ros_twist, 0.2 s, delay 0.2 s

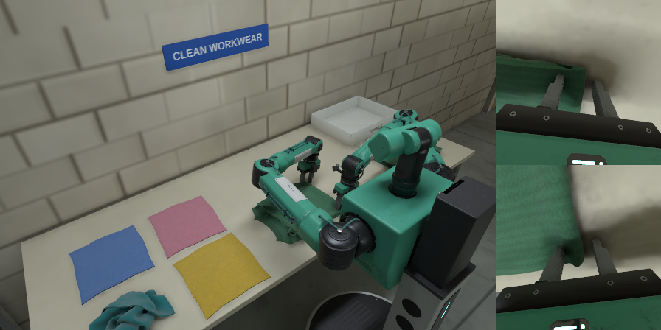R 354 -118 19, 0 16 -99, 1 -99 -16, 44. L 576 -109 18, -1 14 -99, 1 -99 -14, 44. Base. Camera -326 789 1025, 69 -43 -58, -56 -83 -5

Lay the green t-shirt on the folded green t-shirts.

right_twist: {linear: {x: -0.001, y: 0.008, z: -0.003}, angular: {x: 0.02, y: 0.01, z: 0.00}}
right_gripper: {position: 0.038}
left_twist: {linear: {x: 0.001, y: 0.002, z: -0.001}, angular: {x: 0.02, y: 0.00, z: 0.00}}
left_gripper: {position: 0.039}
cmd_vel: {linear: {x: 0.000, y: 0.000}, angular: {z: 0.00}}
